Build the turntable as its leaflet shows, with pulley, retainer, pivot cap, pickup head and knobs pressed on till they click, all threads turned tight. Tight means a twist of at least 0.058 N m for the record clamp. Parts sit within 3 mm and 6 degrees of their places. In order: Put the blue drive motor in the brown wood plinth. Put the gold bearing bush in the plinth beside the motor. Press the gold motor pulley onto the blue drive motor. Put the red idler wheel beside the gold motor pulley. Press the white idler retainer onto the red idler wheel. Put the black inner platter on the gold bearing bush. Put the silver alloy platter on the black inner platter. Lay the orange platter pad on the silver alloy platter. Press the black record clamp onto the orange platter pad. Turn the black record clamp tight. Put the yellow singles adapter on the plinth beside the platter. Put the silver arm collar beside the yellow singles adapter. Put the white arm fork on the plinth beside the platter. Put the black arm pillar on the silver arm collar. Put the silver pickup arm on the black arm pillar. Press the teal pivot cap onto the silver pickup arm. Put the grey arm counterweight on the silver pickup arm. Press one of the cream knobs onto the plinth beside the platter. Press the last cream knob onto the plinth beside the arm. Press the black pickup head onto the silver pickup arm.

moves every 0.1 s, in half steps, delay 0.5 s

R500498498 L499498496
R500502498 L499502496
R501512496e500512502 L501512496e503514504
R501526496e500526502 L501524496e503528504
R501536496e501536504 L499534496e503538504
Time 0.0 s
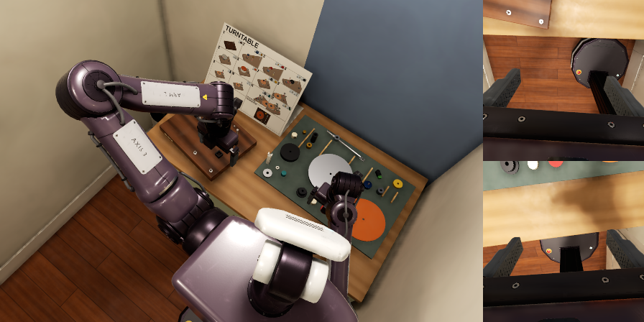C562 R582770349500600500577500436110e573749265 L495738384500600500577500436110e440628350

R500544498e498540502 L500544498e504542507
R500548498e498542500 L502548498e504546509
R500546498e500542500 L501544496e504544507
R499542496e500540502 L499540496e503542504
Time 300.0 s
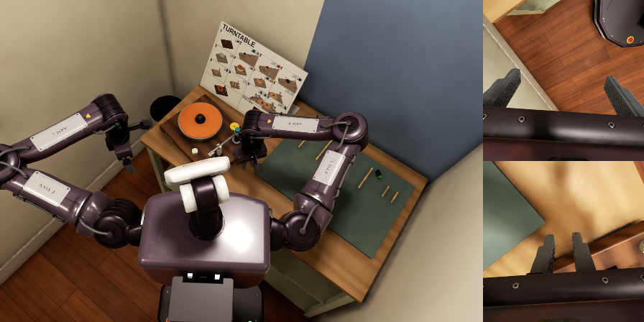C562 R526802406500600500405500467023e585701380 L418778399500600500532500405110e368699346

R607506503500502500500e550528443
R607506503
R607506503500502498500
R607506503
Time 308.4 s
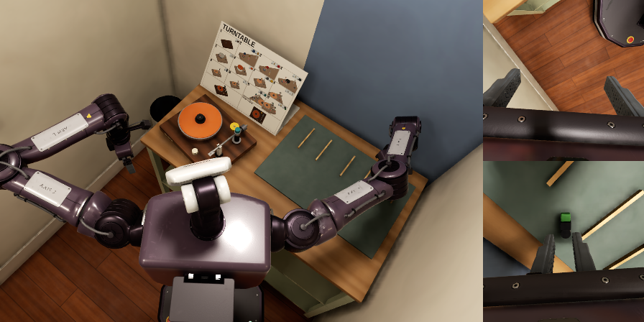C562 R657811412500600500403500476023e613717355 L418778399500600500532500405110e368699346

hold
hold
R497496496502500500485
hold
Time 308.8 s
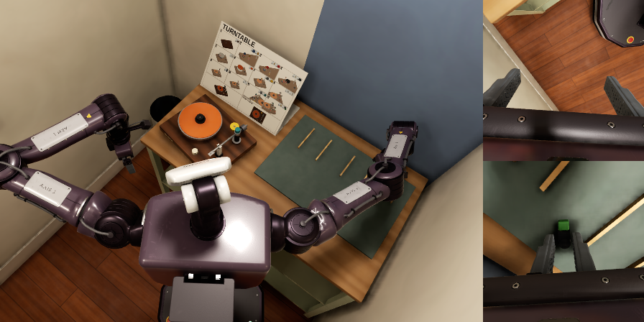C562 R656818411500600500402500480023e613722356 L418778399500600500532500405110e368699346

R499496496500500500500
R498498498
hold
hold
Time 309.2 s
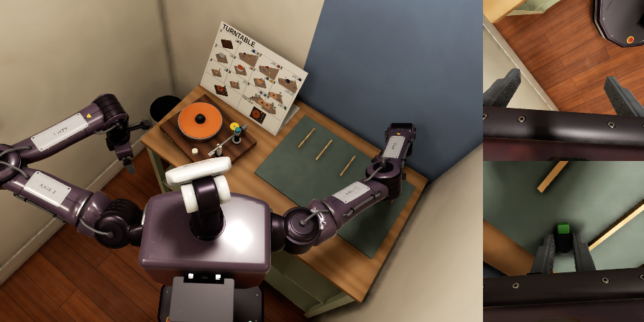C562 R656820411500600500402500480023e612723356 L418778399500600500532500405110e368699346

hold
hold
hold
hold
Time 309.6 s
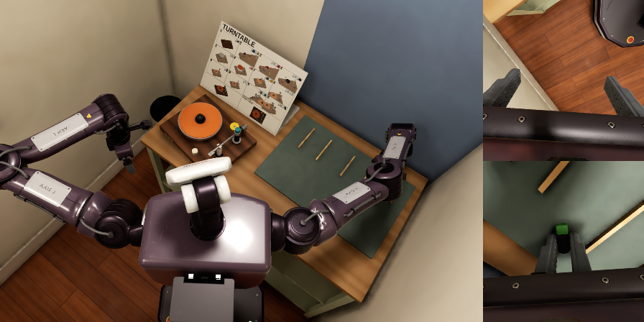C562 R656820411500600500402500480016e612723356 L418778399500600500532500405110e368699346

hold
hold
hold
hold
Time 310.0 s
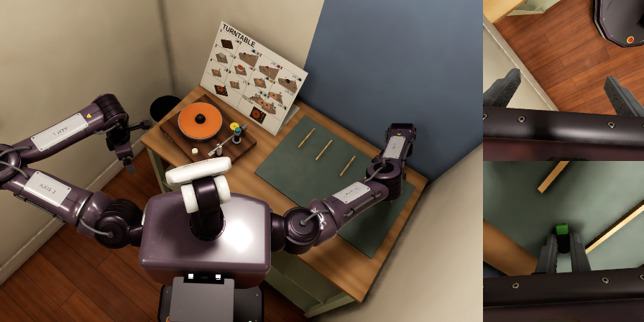C562 R656820411500600500402500480015e612723356 L418778399500600500532500405110e368699346

hold
hold
hold
hold
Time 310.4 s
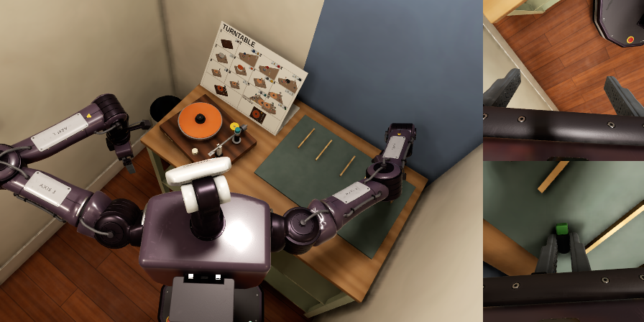C562 R656820411500600500402500480015e612723356 L418778399500600500532500405110e368699346

R489470496 L509500504502504498500
R475448495500502500500 L519502513501508496500
R443450491500504500500 L521502514501510496500
R412466489500506500500 L523502514501510494500
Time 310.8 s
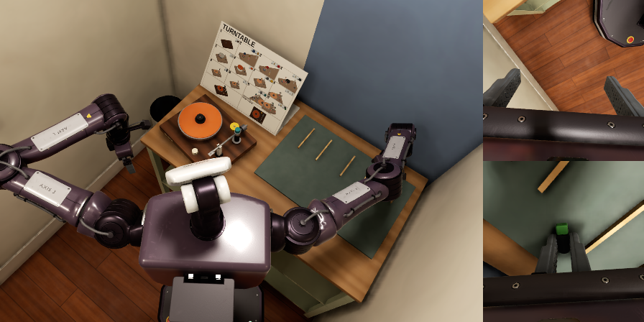C562 R656820411500600500402500480015e612723356 L418778399500600500532500405110e368699346

R398474488500506500500 L528500517503512493500
R393480486500506502500 L533500522503514493500
R392484489500506502500 L535502524502516491500
R392484489498506502500 L535502524502516491500
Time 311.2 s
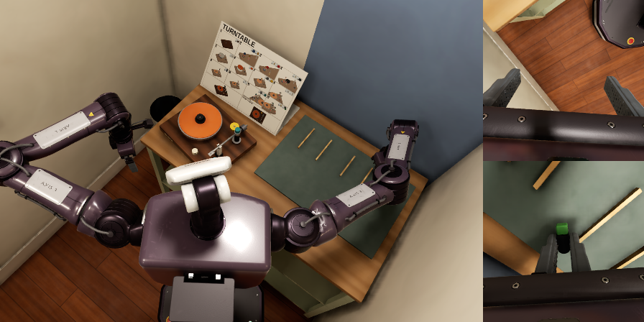C562 R653813411500600500402500481015e615720352 L421778401502600501529500404110e369698347

R392482489498506502500 L535502524502514491500
R394482488500506500500 L535502524500514492500
R394484488500506500500 L537502521500516492500e524488530
R393484486500506502500e494488522 L537502523502516491500e524490528
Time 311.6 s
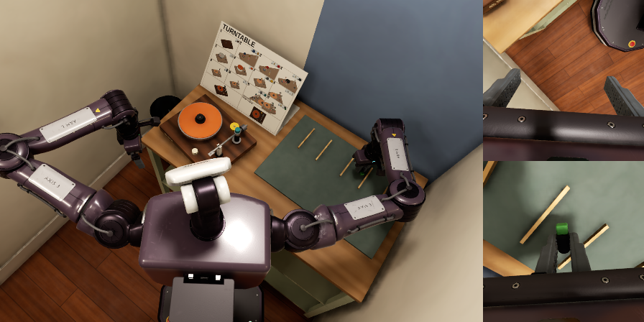C562 R631808409501600501401501486015e620717340 L428779405507600501519500402110e372696352

R393484486500506502500 L535502524500514492500e522494528
R394482488500506500500 L535502522500514490500e524498530
R394484488498506500500 L537502523500516490500
R394484488498506502500e476478554 L537502523500516492500
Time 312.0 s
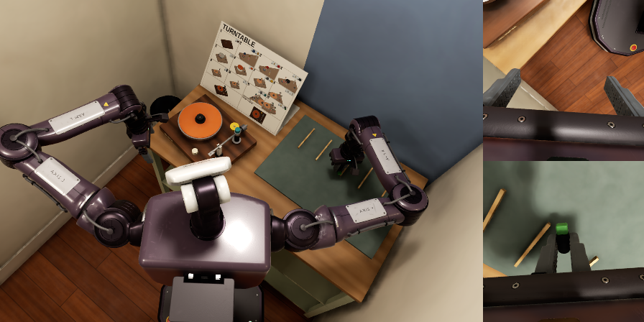C562 R608805407501600500400501490015e621717337 L436779411513599501507500400110e375695358

R394484488500506502500e470464557 L537500521500514492500
R396482490500506500500e465466562 L537500521500514492500
R395482486500508500500e456462566 L535500522500516492500
R396482488500508502500e452466565 L535502522498516492500
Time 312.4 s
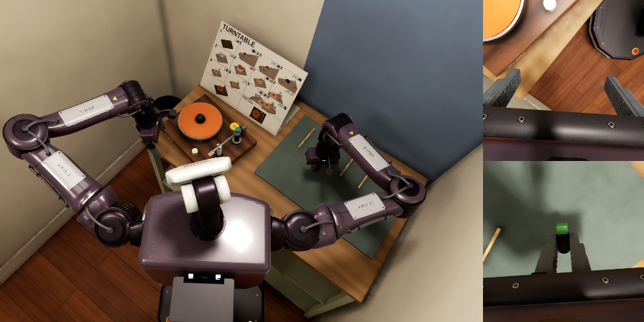C562 R584802405501600500400501495015e619715341 L445780416519598499496500400110e380693364

R396482488500506502500e444474566 L537502521498514492500
R394484488500506500500e434466568 L539502521498514490500
R394484488500506500500e427466565 L537500521498516492500
R396482488500506500500e426478559 L535500522498516492500
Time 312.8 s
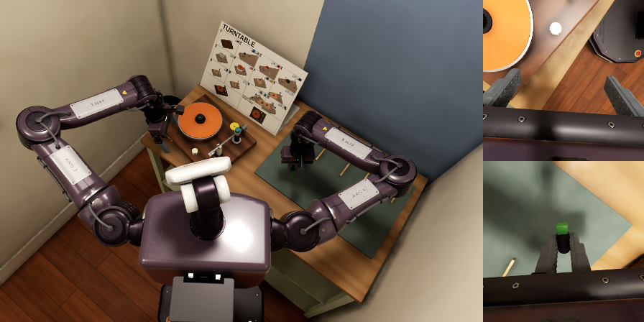C562 R561798403501600500400501499015e613709353 L453781422525597496484500401110e386693370

R396482488500506502500e423484554 L537500521498514492500
R396484488500506502500e412472548 L538500519498514492500
R396484488498506502500e406470541 L538500519498516492500
R396484488500508500500 L537500521498516492500
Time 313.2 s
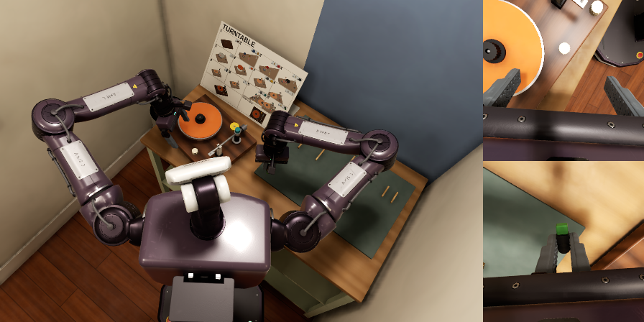C562 R538795401501600500400501504015e601701367 L461781427530595491473500404110e392693376

R396484488500508500500 L534502520496514493500
R398484488500506502500 L532500518496514493500
R398482488500506502500 L532500518496514493500
R398482488500506500500e404494511 L532500516497512494500
